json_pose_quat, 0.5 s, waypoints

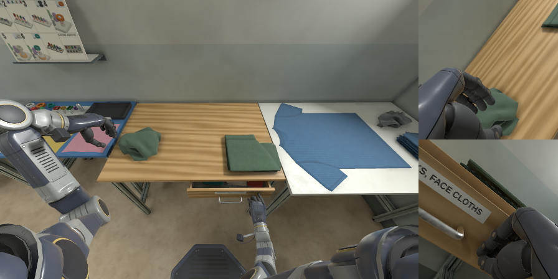R 396 -222 29, 73 0 -69, 69 -1 73, 0, tips 14 39 124, 22 48 125, 4 49 125, -12 51 122, -27 90 109. L 460 366 464, 8 -4 -100, -90 42 -9, 30, tips 14 -25 124, 21 -69 125, 4 -69 125, -13 -70 122, -28 -72 109. Base. Head 0 49. Camera 109 2 866, 66 0 -75, 0 -100 0
{"right": {"position": [0.396, -0.222, 0.029], "rotation": [0.280, 0.652, 0.647, 0.280], "gripper": 0.000, "thumb": [0.014, 0.039, 0.124], "index": [0.022, 0.048, 0.125], "middle": [0.004, 0.049, 0.125], "ring": [-0.012, 0.051, 0.122], "little": [-0.027, 0.090, 0.109]}, "left": {"position": [0.460, 0.366, 0.464], "rotation": [0.024, -0.537, 0.842, -0.039], "gripper": 0.030, "thumb": [0.014, -0.025, 0.124], "index": [0.021, -0.069, 0.125], "middle": [0.004, -0.069, 0.125], "ring": [-0.013, -0.070, 0.122], "little": [-0.028, -0.072, 0.109]}, "base": [0.000, 0.000, 0.000], "head": [0.002, 0.852]}

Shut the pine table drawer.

{"right": {"position": [0.441, -0.223, 0.026], "rotation": [0.286, 0.645, 0.647, 0.287], "thumb": [0.015, 0.044, 0.123], "index": [0.022, 0.049, 0.125]}, "left": {"thumb": [0.015, -0.024, 0.124]}, "head": [0.001, 0.852]}
